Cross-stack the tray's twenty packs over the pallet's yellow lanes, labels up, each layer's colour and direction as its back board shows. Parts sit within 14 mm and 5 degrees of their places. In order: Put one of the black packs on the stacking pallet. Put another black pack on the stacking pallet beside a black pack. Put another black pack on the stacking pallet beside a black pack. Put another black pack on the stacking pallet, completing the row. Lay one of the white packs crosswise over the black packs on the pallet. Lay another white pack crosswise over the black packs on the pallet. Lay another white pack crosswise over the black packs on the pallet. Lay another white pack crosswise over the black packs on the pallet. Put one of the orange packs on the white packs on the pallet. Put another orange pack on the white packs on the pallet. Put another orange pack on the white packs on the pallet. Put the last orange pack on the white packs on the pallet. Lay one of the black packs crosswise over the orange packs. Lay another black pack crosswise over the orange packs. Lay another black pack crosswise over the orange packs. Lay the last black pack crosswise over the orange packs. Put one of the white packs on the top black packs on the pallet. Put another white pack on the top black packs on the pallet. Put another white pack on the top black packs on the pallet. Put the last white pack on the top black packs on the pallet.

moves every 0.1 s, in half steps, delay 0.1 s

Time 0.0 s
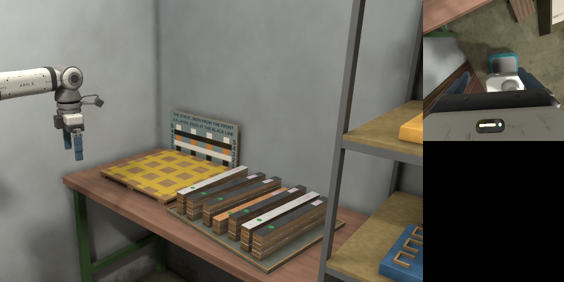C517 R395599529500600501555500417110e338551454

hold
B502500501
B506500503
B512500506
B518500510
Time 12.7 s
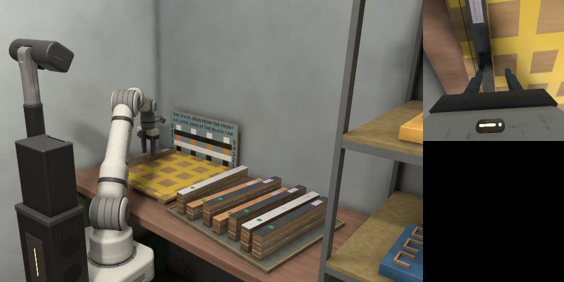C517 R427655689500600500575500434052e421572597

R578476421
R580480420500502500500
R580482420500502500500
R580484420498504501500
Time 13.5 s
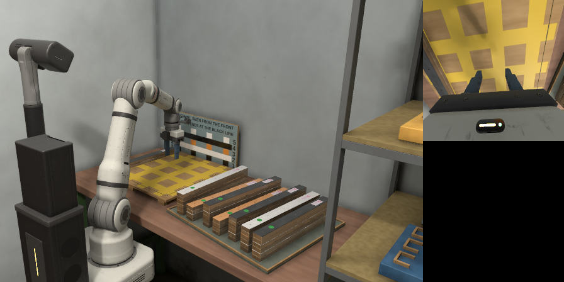C517 R460646655499600500572501431052e429558571

R581490419498502501500
R580490420500504500500
R580490420
R580492420499504498500
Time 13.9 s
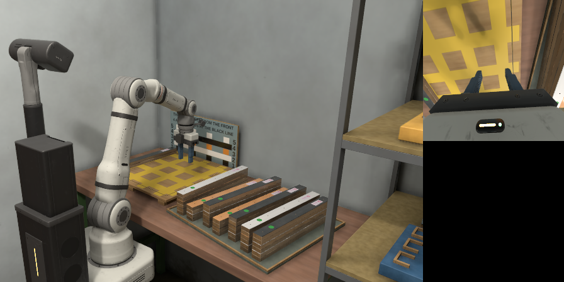C517 R474644640499600500571501430052e431555562

R581494419
R581494419
R581494419499502498500
R580496420500504500500
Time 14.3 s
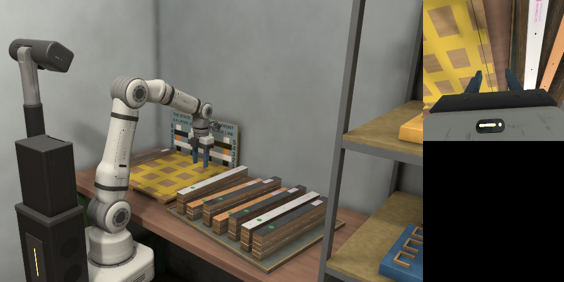C517 R493643622500600501570501428052e434554555

R580496420498504501500
R581498419497504499500
R582500420
R582502420499504498500
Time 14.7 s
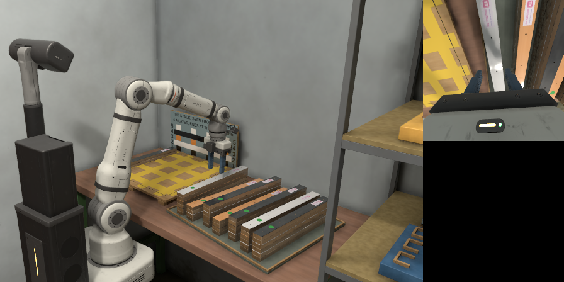C517 R509642605499600500568501427052e438555552

R581504421
R579506422500502500500
R574510426500502500500
R560516441
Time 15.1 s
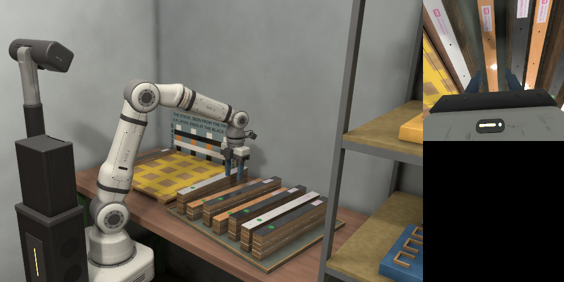C517 R525643589499600500567500425052e445556550

R540520458499502498500
R521514480
hold
hold
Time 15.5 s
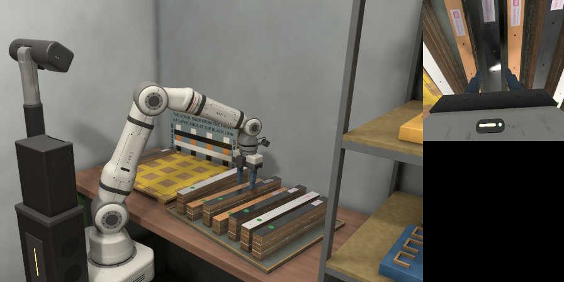C517 R534646579500600500566500424052e451558549

hold
R500500500
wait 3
R500518500
R499536498
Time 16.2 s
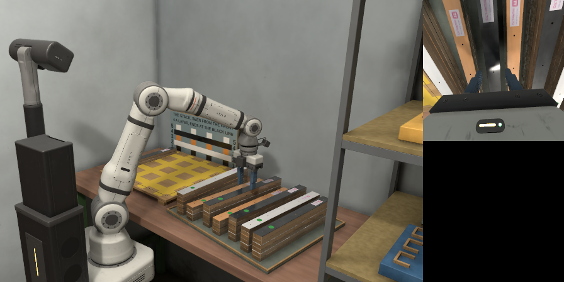C517 R534646579500600500565500424052e451558549

R499546498
R500538500500500500460
R500524500500500500460
R500512500500500500460
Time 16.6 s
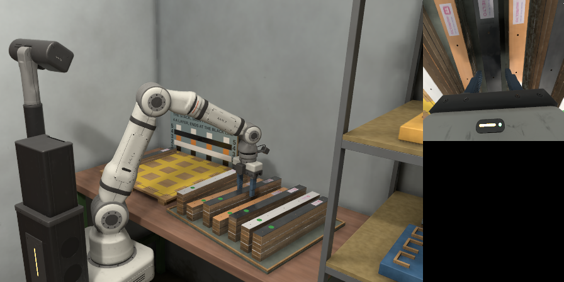C517 R534654579500600500565500424052e453559550

hold
R500500500500500500460
R500500500500500500465
hold
